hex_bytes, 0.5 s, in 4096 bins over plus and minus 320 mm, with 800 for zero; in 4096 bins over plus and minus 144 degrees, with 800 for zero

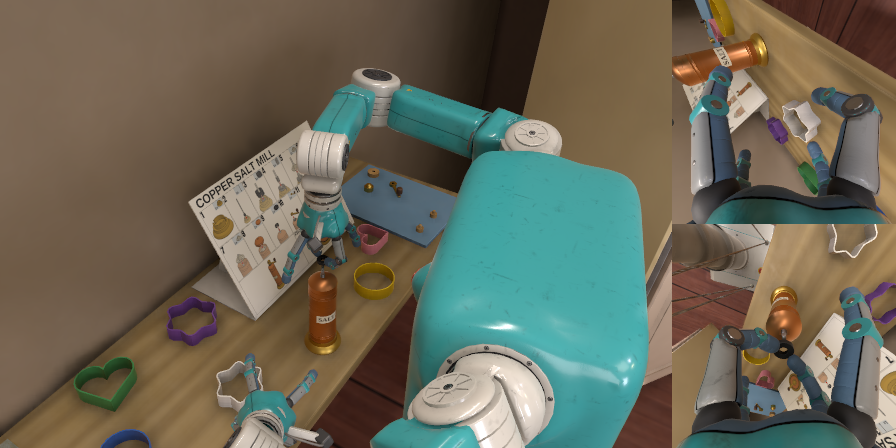R -14 662 746, 0 100 0, -62 0 78, 16, tips 0 -15 111, 76 0 121, 0 14 111, -76 0 121. L -90 787 551, 2 58 82, 52 69 -50, 105, tips 0 46 122, 73 0 123, 0 -73 123, -51 0 123. Base. Camera 1697, 1 62 79, 100 -1 0

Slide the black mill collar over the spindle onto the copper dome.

8047FC829800800800FCB80080080080080080080080080080080080080080080080080080028B800800800800800800800800800800800800800800800
